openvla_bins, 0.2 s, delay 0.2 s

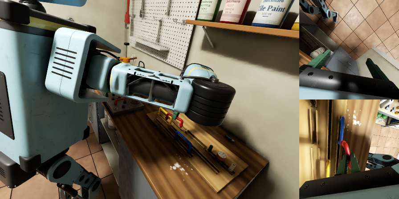R 122 82 664, -31 93 22, -52 3 -85, 10. L -724 -237 919, -11 86 50, -90 -29 31, 110. Base. Camera 538, 12 -86 -50

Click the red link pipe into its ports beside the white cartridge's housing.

89 118 142 133 84 104 0 128 128 128 128 128 128 255 128 128 128
